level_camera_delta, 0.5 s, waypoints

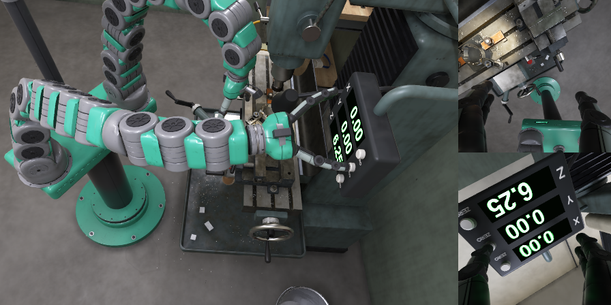R 256 481 372, 98 -9 15, -18 -41 89, 126, tips 0 -76 145, 12 74 147, -12 74 147. L 81 761 644, 0 100 0, -56 0 -83, 126, tips 0 75 145, 12 -74 147, -12 -74 147. Camera 1922, 8 84 53, 100 -9 0

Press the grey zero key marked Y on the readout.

R477501499500498499500t500501501i500500500m500500500 L500500500
